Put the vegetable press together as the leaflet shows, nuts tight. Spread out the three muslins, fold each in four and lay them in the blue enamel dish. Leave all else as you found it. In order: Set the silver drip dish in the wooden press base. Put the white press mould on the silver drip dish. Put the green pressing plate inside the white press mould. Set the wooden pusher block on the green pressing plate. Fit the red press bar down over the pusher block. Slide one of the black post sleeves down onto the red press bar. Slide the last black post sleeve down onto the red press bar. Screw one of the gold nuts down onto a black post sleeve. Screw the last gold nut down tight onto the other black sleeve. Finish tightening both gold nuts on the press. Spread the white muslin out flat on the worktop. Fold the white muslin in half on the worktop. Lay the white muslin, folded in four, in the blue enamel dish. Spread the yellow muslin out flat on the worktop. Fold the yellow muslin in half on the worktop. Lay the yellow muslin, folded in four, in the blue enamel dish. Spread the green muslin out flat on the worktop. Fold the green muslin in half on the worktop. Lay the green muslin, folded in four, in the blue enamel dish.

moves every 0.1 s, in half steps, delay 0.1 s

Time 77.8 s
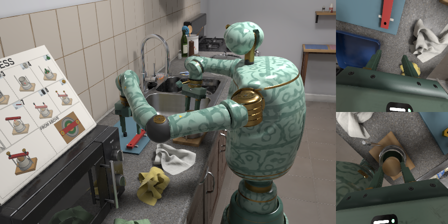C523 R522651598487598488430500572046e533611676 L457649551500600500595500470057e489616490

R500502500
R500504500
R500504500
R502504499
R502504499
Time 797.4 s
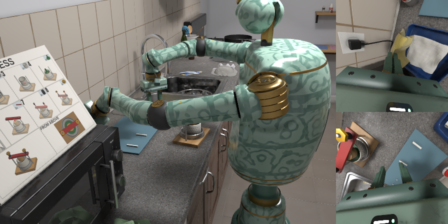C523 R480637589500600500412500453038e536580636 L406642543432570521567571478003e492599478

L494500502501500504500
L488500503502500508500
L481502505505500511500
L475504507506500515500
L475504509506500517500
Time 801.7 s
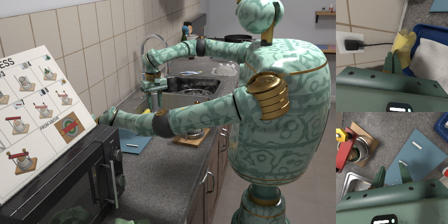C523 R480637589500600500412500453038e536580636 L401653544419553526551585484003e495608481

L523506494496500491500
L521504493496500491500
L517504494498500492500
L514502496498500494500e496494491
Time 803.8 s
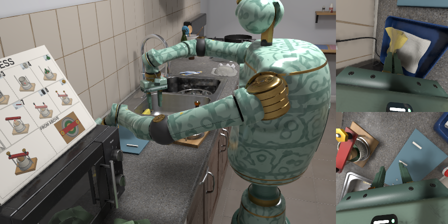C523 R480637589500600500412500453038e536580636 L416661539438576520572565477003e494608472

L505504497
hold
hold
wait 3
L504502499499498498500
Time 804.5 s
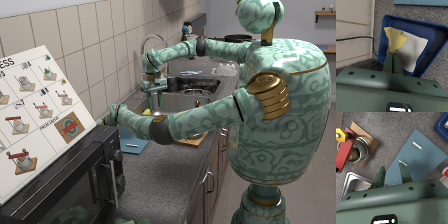C523 R480637589500600500412500453038e536580636 L417662539440578519574563476003e494608472

L508506498498498494500
L512512497498500492500
L515516494496500491500
L517518494495500489500
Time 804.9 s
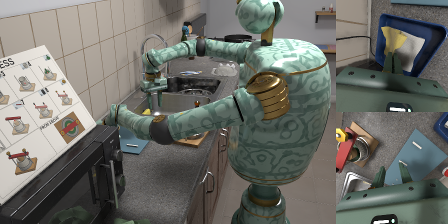C523 R480637589500600500412500453038e536580636 L418664538443580518577560476003e494608472

L515518496497500488500
L515518496497500488500
L515518494497500490500
L513518495496500491500
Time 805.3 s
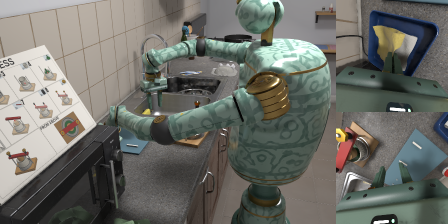C523 R480637589500600500412500453038e536580636 L422668537450585516581553474003e494609473

L513518495496500491500
L514518496498500492500
L514518496498500492500
L509514496498500492500
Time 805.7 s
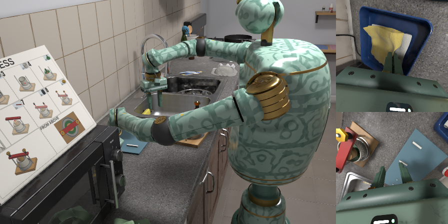C523 R480637589500600500412500453038e536580636 L424672536455588514584547473003e495610474

L508510498498500494500
hold
hold
hold
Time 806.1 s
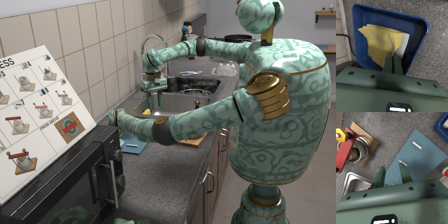C523 R480637589500600500412500453038e536580636 L425674536458590513586544473003e495611475

hold
L502500499
L503504497
L505508497
L505508497
hold
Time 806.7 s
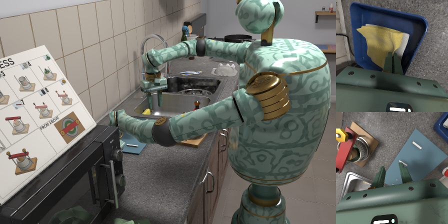C523 R480637589500600500412500453038e536580636 L426675535458590513586544473003e496612475

hold
hold
L502498499500500500510
L502498499499500498505
L506500498498500494500
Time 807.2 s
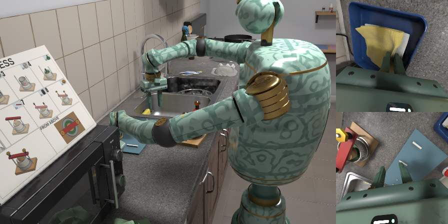C523 R480637589500600500412500453038e536580636 L426676535459590513586543473005e496612475

L508498500498500492506
L510496497496500491508
L512496497496500491500
L514496496497500490500
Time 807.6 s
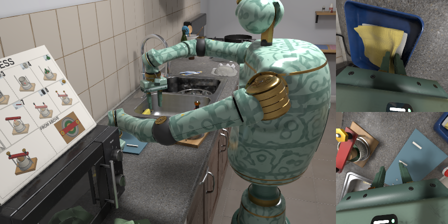C523 R480637589500600500412500453038e536580636 L428675535464593511588538472013e496611476

L512498497498500492500
L507498496498500494500
hold
L502498499499500498500
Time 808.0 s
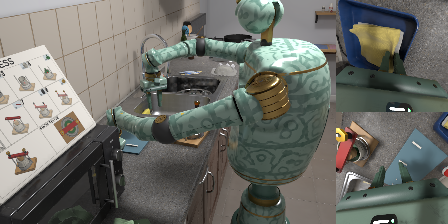C523 R480637589500600500412500453038e536580636 L430675534469594510590533472013e495610477

hold
hold
hold
L502488499
L502476499499500498500
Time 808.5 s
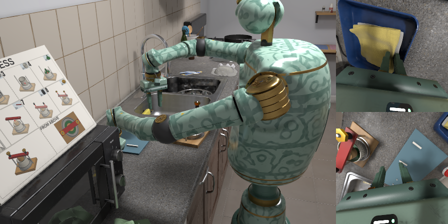C523 R480637589500600500412500453038e536580636 L430675534469595510590532471013e495610477

L503462497499500496500
L508454498498500494503e489474490
L514452496497500495500
L519454495497498495500
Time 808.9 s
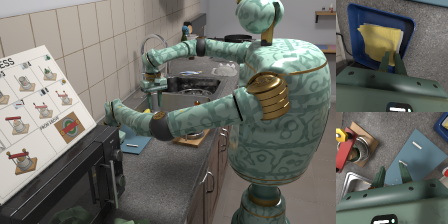C523 R480638589500600500412500453038e536580636 L431667534472596509591530471016e494607475

L528456495498498492500
L534460495498496492503
L538466496498496492500
L540472496498498492500
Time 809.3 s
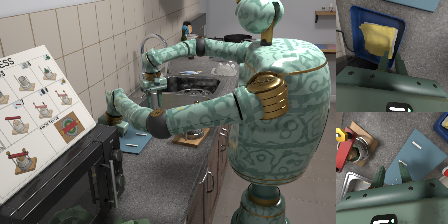C523 R480637589500600500412500453038e536580636 L437658533476597507593525473019e492603471

L536478495498498494500
L526486497499498496500
L516492498
hold
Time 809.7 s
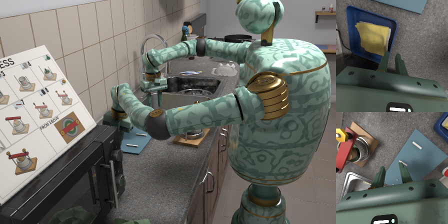C523 R480637589500600500412500453038e536580636 L443654533479598506594522474019e491602467

hold
hold
L515498496499494498500
L530496490499486496504
L547496483500478494500
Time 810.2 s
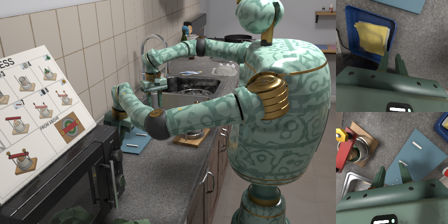C523 R480638589500600500412500453038e536580636 L446653532480598505595520476019e491601465

L558496479500472492500
L564496477499468490500
L564496477501468489505
L562496478499468490500
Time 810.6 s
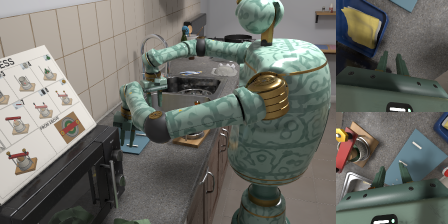C523 R480637589500600500412500453038e536580636 L458653528485599501599515497028e491600458

L558496477499466490500
L555498480499468490500
L552498478499468490503
L547498475502468493500
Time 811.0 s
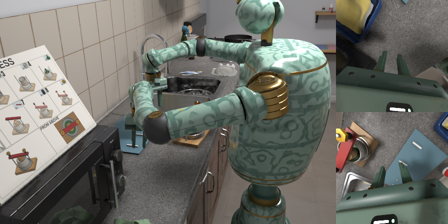C523 R480637589500600500412500453038e536580636 L468652524491600499598509517028e491598454

L544500472503466495500
L542500464501466496500
L538498457501468496504
L534498450503468497500
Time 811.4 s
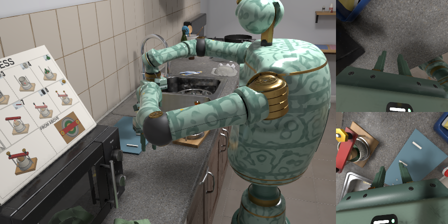C523 R480637589500600500412500453038e536580636 L478652518495600498591505541031e491595447

L531500446503466497500
L528500443501466496500
L524500440501468496503
L519500439501468498500
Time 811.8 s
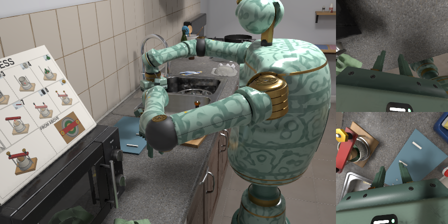C523 R480637589500600500412500453038e536580636 L485652505498600499577503564038e496593432

L515500440501468498500
L510500444501468496500
L504500445501468496500
L498500447501468498500
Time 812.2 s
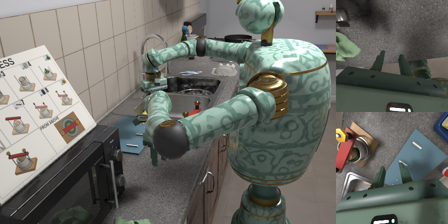C523 R480637589500600500412500453038e536580636 L488652492500600500559500581038e501591420

L497502447500466500503
L495504448500466500500
L492508446500468500500
L491512442500468500500
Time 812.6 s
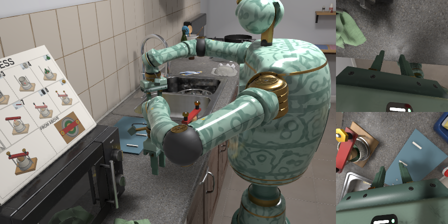C523 R480637589500600500412500453038e536580636 L487653481500600500537499593041e508590411

L489514441500468500500
L488516439500466500500
L487518441500466500500
L484522440500468500500
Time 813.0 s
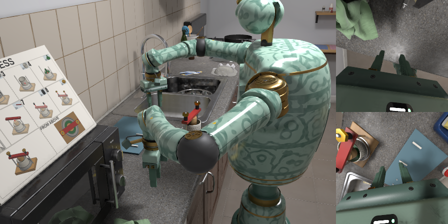C523 R480637589500600500412500453038e536580636 L485656470500600501516499599041e515590405

L480528439500468500500
L477542442500470500500
L476554446500474500500
L479548458500482500500
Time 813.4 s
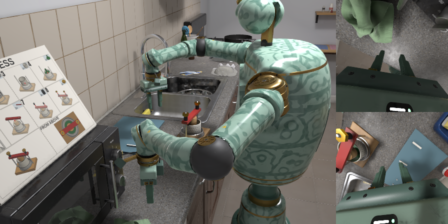C523 R480637589500600500412500453038e536580636 L481662457500600501493499600041e521591399

L484536469501488502500
L492518484499494502500
hold
hold
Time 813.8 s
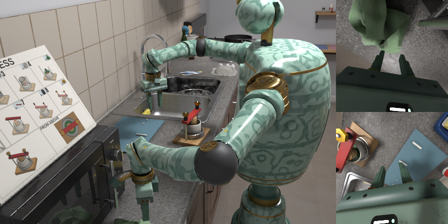C523 R480637589500600500412500453038e536580636 L477670450500600501483499598041e523593399

L501500502500500500500
hold
L502502499
L502504499
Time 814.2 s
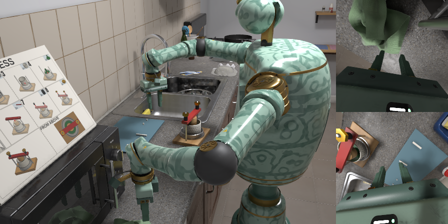C523 R480637589500600500412500453038e536580636 L477671450500600501482499598041e522593399

L502510499
L501516502
L501520502
L502520499
